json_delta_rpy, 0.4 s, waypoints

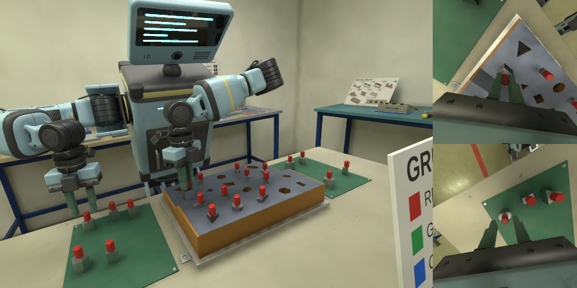R 324 -354 67, 0 0 -100, 21 98 0, 34. L 389 -84 88, 0 0 -100, -49 87 0, 15. Base. Camera 945 -258 378, -85 43 -29, 47 88 -7

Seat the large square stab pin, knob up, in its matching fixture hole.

{"right": {"position": {"x": 0.3, "y": 0.2, "z": -9.2}, "rotation": {"roll": 0.0, "pitch": -0.1, "yaw": 0.0}}, "left": {"position": {"x": 0.0, "y": 0.1, "z": -9.9}, "grip": 0.10}, "base": {"forward": 0.1, "left": 0.0, "turn_left": 0.0}}
